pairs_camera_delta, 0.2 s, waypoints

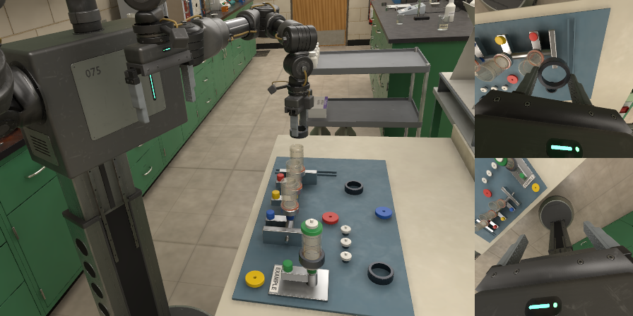R -132 -100 739, 9 88 46, -62 41 -67, 110. L 202 -96 1268, 9 88 47, 53 -44 72, 58. Camera 738, -9 -88 -46

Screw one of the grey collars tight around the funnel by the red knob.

R: position x=+0 y=-1 z=+1 rotation rx=+0.0 ry=+0.0 rz=-0.1 | L: position x=-2 y=+1 z=-7 rotation rx=-0.4 ry=-1.0 rz=-0.1 grip=-11
